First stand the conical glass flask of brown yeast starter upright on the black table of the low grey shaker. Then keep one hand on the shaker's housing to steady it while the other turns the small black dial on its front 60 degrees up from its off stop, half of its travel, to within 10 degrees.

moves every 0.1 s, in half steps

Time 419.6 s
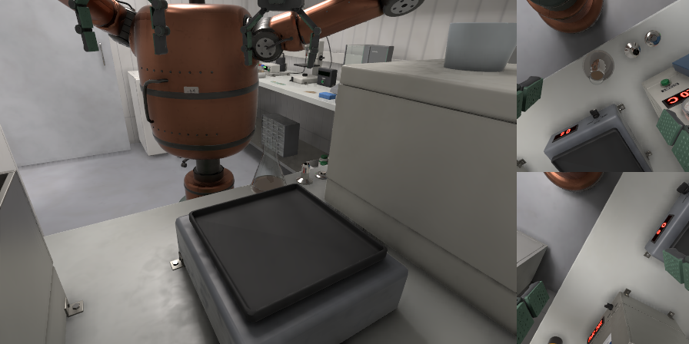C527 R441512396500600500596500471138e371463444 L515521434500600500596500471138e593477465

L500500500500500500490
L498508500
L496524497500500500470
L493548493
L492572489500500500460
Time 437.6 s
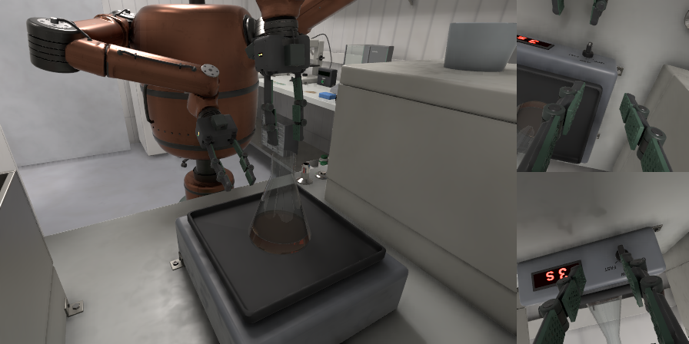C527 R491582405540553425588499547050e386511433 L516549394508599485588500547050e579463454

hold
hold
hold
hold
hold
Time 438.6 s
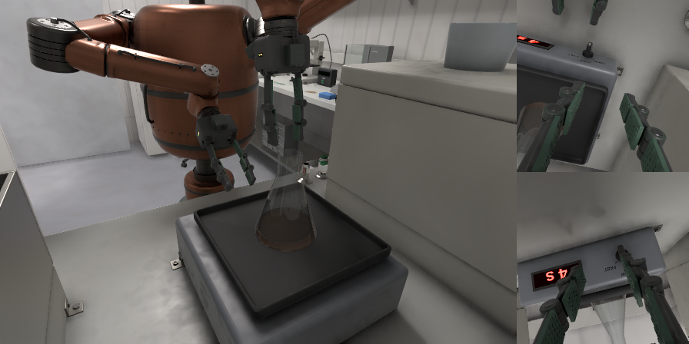C527 R491582405540553425588499547050e386511433 L516549394508599485588500547050e579463454

hold
hold
hold
hold
hold
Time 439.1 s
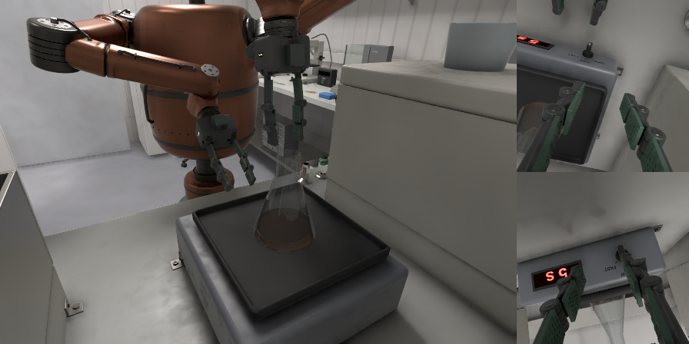C527 R491582405540553425588499547050e386511433 L516549394508599485588500547050e579463454

done
